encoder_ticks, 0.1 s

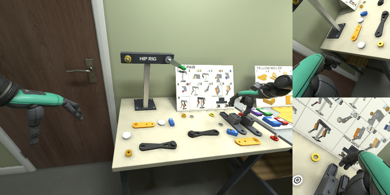R joints 97 78 -72 68 89 -61 -6, 595 -586 94, 1 0 -100, 100 -9 1, 72, tips 15 4 125, 24 90 125, 6 91 125, -10 40 66, -21 39 59. L joints 124 75 -91 122 99 -65 7, 487 196 158, 0 0 -100, -75 67 0, 96, tips 15 12 123, 21 -106 124, 4 -106 125, -13 -107 122, -28 -104 102. Torso joints 142. Base. Camera 214 -16 403, 86 -16 -49, -16 -99 4
3151,2937,1228,2823,3055,1357,1979,72,15,4,125,24,90,125,6,91,125,-10,40,66,-21,39,59,3455,2901,1017,3434,3174,1306,2127,96,15,12,123,21,-106,124,4,-106,125,-13,-107,122,-28,-104,102,142,0,0,2048

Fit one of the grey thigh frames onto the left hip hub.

3139,2950,1226,2829,3063,1370,1972,72,15,4,125,24,90,125,6,91,125,-10,40,67,-22,40,59,3455,2901,1017,3433,3174,1306,2126,96,15,12,123,21,-106,124,4,-106,125,-13,-107,122,-28,-104,102,142,0,0,2048
